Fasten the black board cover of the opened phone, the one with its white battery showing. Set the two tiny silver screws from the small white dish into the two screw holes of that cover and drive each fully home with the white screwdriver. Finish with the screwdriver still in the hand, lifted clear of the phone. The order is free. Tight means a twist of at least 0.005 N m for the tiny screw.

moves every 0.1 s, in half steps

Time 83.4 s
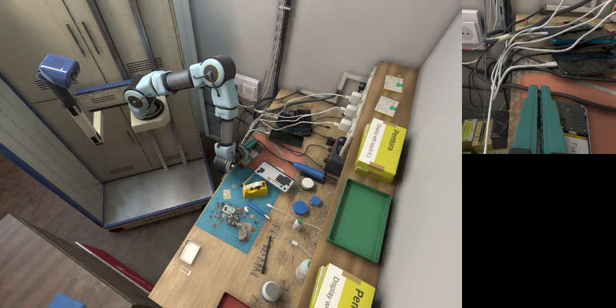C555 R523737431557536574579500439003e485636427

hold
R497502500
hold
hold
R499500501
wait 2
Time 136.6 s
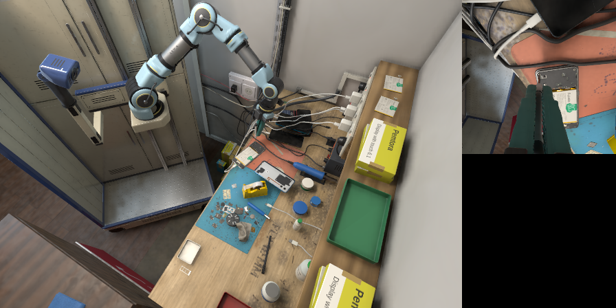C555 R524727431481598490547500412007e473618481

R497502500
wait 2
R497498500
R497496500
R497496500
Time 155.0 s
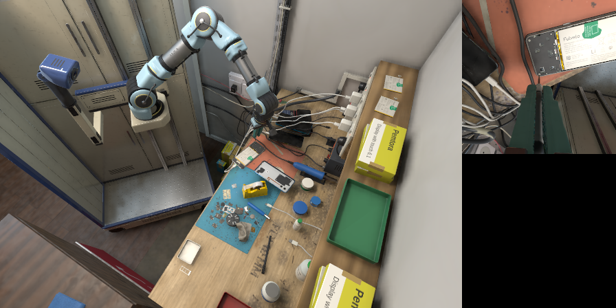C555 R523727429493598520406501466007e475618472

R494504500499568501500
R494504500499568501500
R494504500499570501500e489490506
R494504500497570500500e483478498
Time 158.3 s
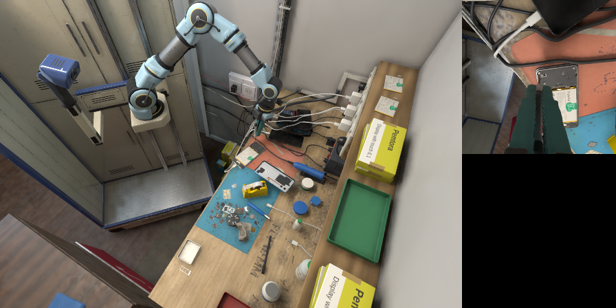C555 R524726431482598490547500412007e471613473

R499506501
R497506500
R497506500500504500500
R497504500500528500500
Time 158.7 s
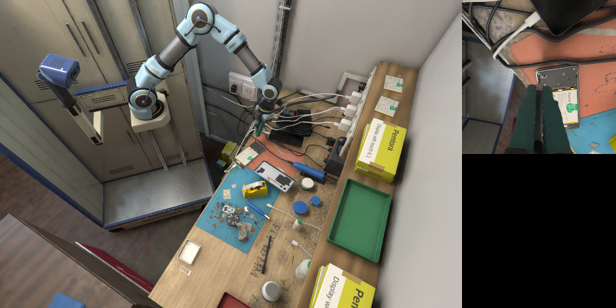C555 R524727430481598491544500410007e471614473

R499504499499556499500
R497504497499568499500
R497504497499570499500
R497504497499570499500
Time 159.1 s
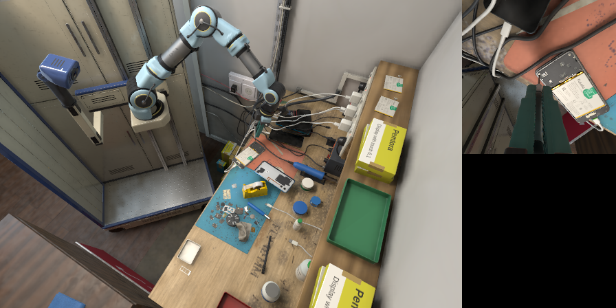C555 R524727430479598501495500400007e474617473

R497504497499568499500
R497504497499568499500
R497504497499570499500
R496504499499570499500
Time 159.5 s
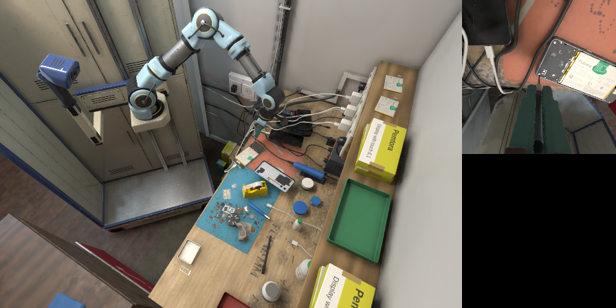C555 R524727429483598511446500416007e476619472

R496504499499570499500
R496504499500570500500
R496504499500570500500
R496504499497570500500
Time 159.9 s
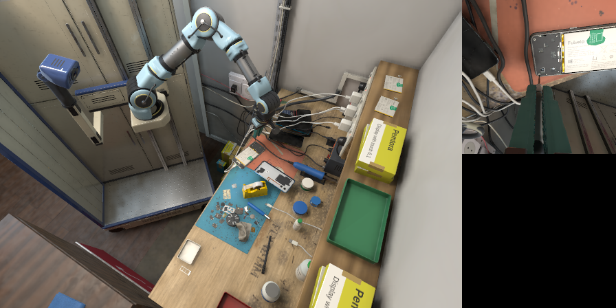C555 R523727429491598519411500454007e476619472

R494504500497568500500
R494504500497568500500
R494504500497570500500
R493504499500570500500e489488503
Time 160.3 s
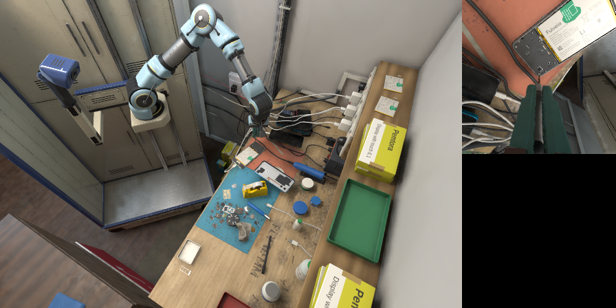C555 R523727429501598521400500505007e474618475

R493504499500570500500e481476491
R494504500499570501500e478472489
R495504503499570501500e477472490
R495504503497570500500e478474494
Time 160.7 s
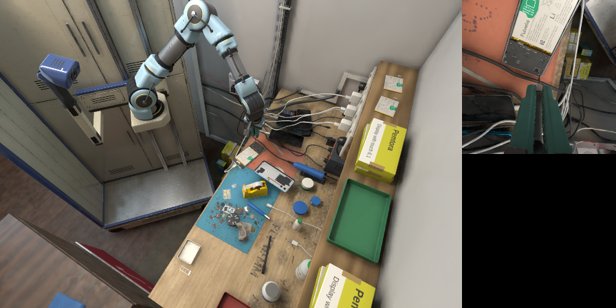C555 R522727429511598518416500554007e469612473

R495504503500568500500e475474491
R495504503500568500500e475476489
R495502503500566500500
R497498503500540500500
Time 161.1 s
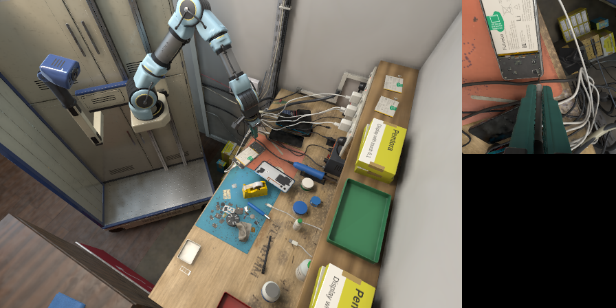C555 R522727430518598511450500587007e464607473

R497494503500506500500
R500494500500460500500
R500498500500418500500
R501500499501400501500
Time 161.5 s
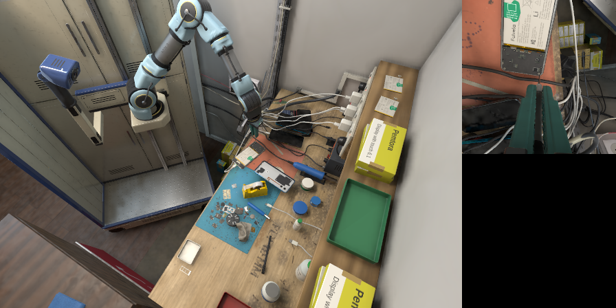C555 R522726429512598517420500560007e465607469

R501500499501398501500
R501500499500398500500
R501500501500398500500
R501500501500398500500
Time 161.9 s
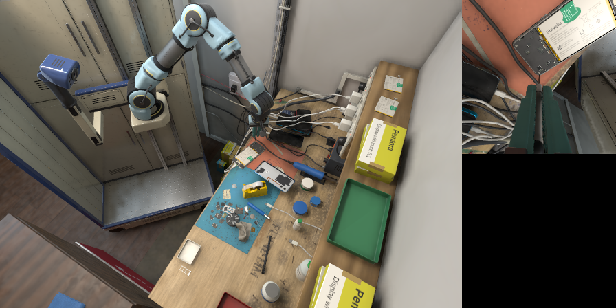C555 R523726429497598520401499486007e469609462

R503502503500400500500
R502500504501400499500
R500500503500398500500e515516513
R500500503500398500500e521528548
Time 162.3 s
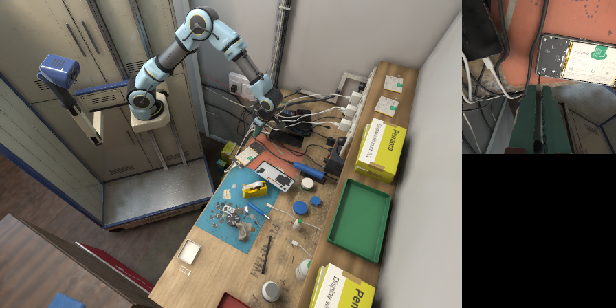C555 R524726429484598512439500421007e472612462

R500502506500398500500e518530561
R499500504500398500500e505516545
R499498504500398500500
R498500506500398500500e487490518
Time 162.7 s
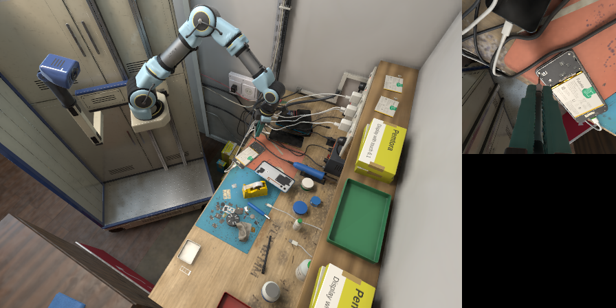C555 R524726430480598497513500401007e473615471

R498500506500404500500
R497500503499440501500
R497500500500480500500
R499500501
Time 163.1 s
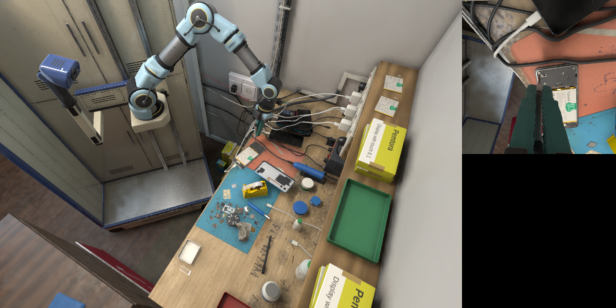C555 R524726430482598490548500412007e470613473

hold
hold
R499504501
R499506501
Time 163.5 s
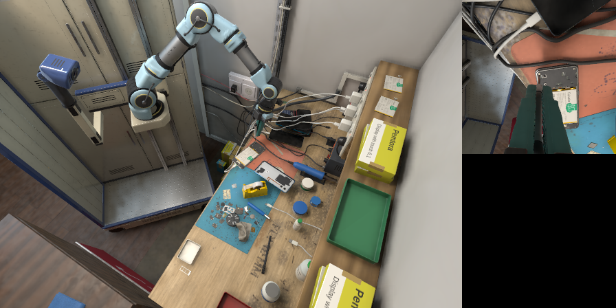C555 R524727431482598490547500412007e471613473

R499506501
R497506500500504500500
R497504500500528500500
R497504497500556500500
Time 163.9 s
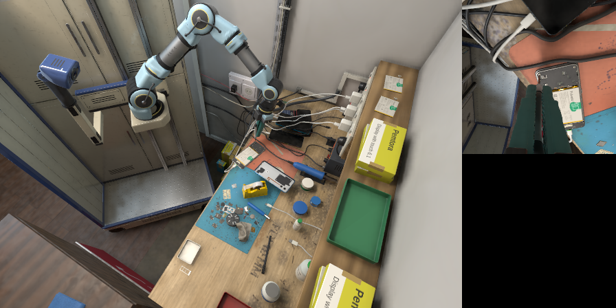C555 R524727431481598493534500406007e472614473

R497504497499568499500
R497504497499570499500
R497504497499570499500
R497504497500568500500
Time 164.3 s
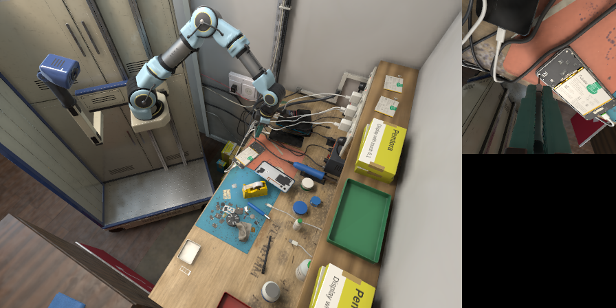C555 R524727430480598504482500402007e474617473

R497504497500568500500
R496504499497570500500
R496504499497570500500
R496504499499570499500
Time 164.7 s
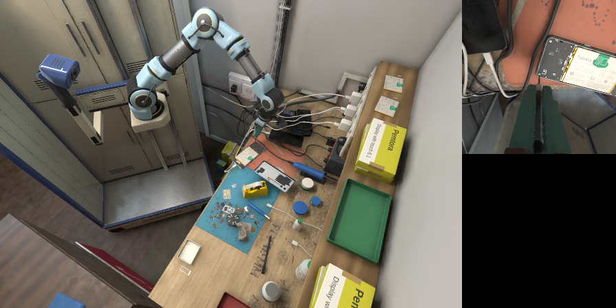C555 R524727429484598513436500423007e476619472

R494504498500570500500
R494504498499570501500
R494504500497570500500
R494504500497570500500
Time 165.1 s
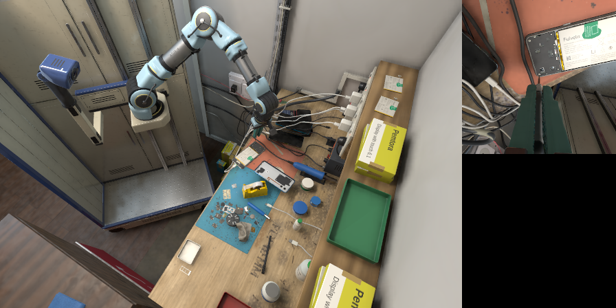C555 R523727429493598519406500466007e475619473

R494504500500568500500
R494504500500568500500
R494504500497570500500e488486505
R494504500497570500500e481476494
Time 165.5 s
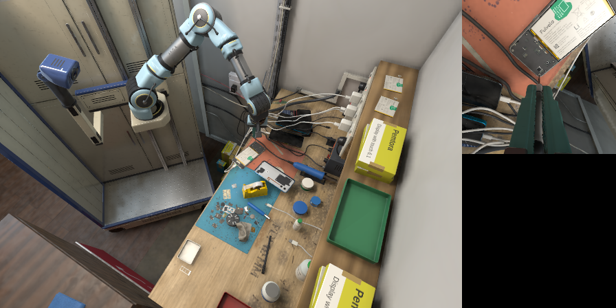C555 R523727429504598520402500517007e473617475

R493504502500570500500e478472489
R493504502500570500500e478472489
R495504503499570501500e478476494
R495504503499570501500e477476493
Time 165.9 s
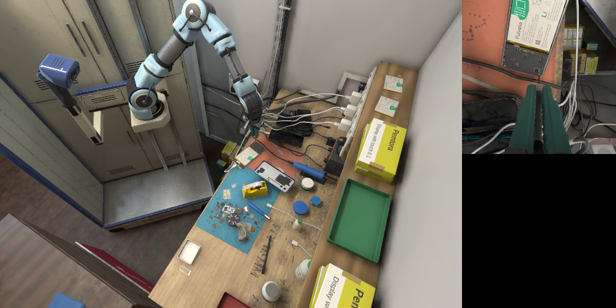C555 R522727429513598516424500565007e468610473

R495504503500570500500e477476490
R495502503500564500500
R496498504500540500500
R499494504500508500500
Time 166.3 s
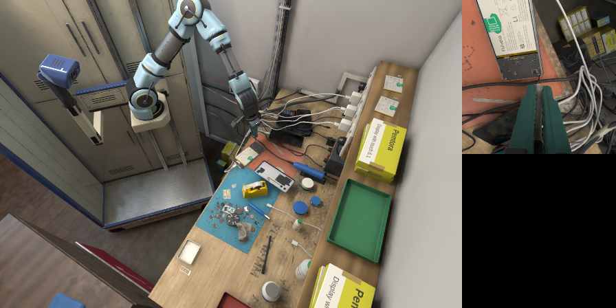C555 R522727430518598510452500588007e464607474

R500494500501460501500
R500498500501418501500
R501500499500400500500
R501500499500398500500
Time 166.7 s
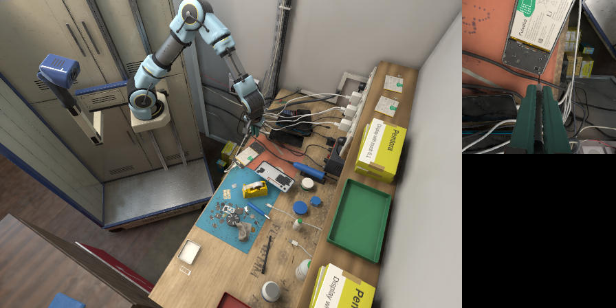C555 R522726429509598518410500544007e466607467

R500500500500398500500
R501500501500398500500
R501500501501398501500
R501502501501398501500
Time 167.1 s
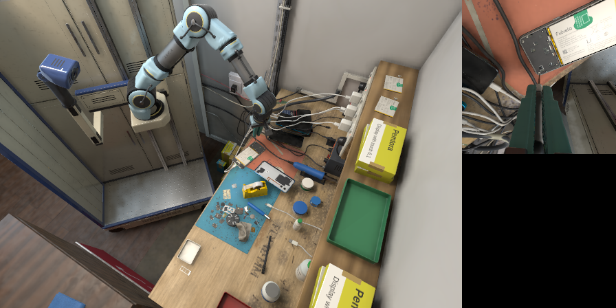C555 R523726429493598519405499468007e470610462

R501500501501398499500
R502500504500398500500e513516512
R502500504500398500500e518528549
R500500506500398500500e516530563
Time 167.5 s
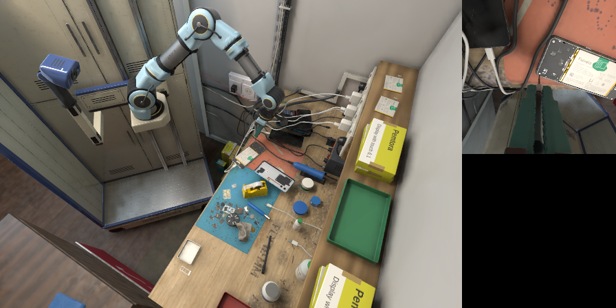C555 R524726430482598509456500410007e473614465

R499500504500398500500e504514547
R499500504500398500500
R498500506500398500500e487490515
R498500506500406500500
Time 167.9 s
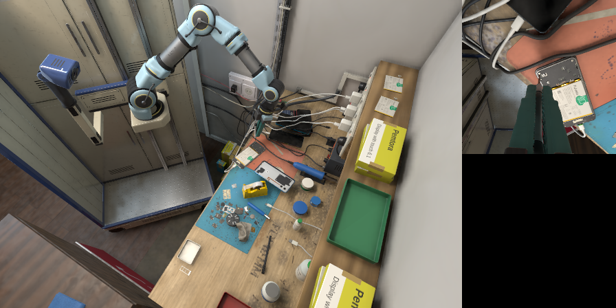C555 R524726431481598493532500405007e472615472

R497500503500442500500
R497500500500480500500
hold
hold
R499502501
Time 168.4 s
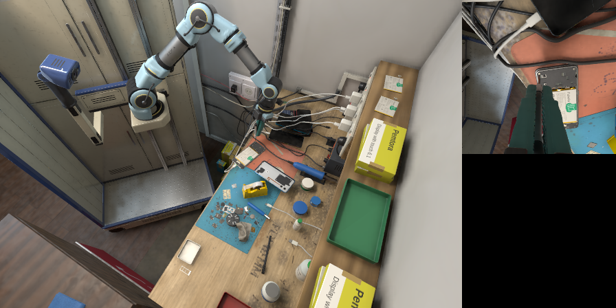C555 R524726431482598490548500412007e470613473

R499506501
R499508501
R497508500500504500500
R497506500500522500500
